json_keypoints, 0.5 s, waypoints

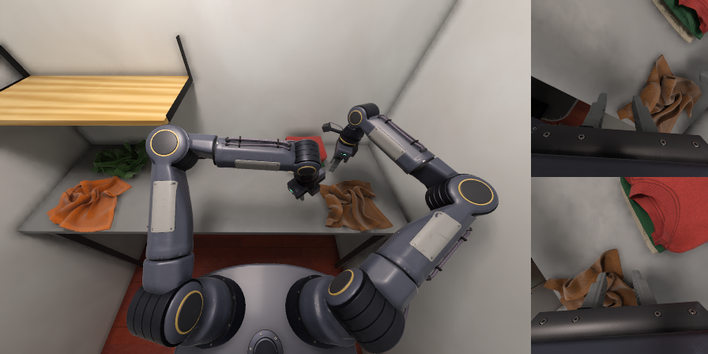R 527 -273 930, -4 14 -99, 93 -36 -8, 37. L 385 -146 943, 16 -21 -96, 52 -81 27, 37. Base. Head 0 52. Camera 48 -1 1468, 61 0 -79, 0 -100 0
{"right": {"points": [531.6, -290.0, 1048.6, 500.8, -263.3, 932.2, 553.9, -283.7, 927.4]}, "left": {"points": [365.0, -120.2, 1058.5, 399.7, -168.8, 950.5, 369.8, -122.5, 935.2]}, "base": [0.0, 0.0, 0.000], "head": [0.000, 0.908]}

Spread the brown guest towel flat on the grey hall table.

{"right": {"points": [511.7, -269.9, 1014.8, 483.1, -256.3, 895.5, 540.8, -257.8, 895.5]}, "left": {"points": [309.0, -199.3, 1013.2, 341.6, -249.8, 905.5, 307.2, -206.7, 890.1]}, "base": [-0.1, 0.0, 0.000], "head": [0.002, 0.906]}
